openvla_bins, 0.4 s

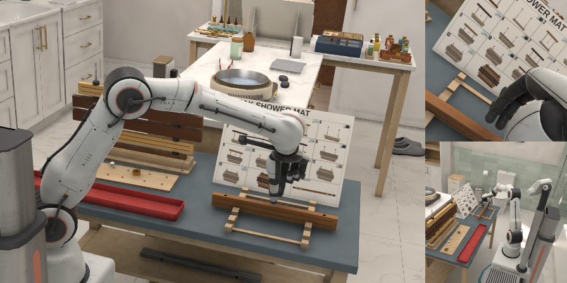R 185 151 1553, -7 91 41, 27 -38 89, 26, tips 21 40 177, 34 87 178, 9 87 177, -14 57 93, -30 56 84. Base. Camera 856, 7 -91 -41

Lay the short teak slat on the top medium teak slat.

128 143 141 128 128 128 43 128 130 128 128 131 128 128 131 128 127 128 130 128 128 129 128 128 128
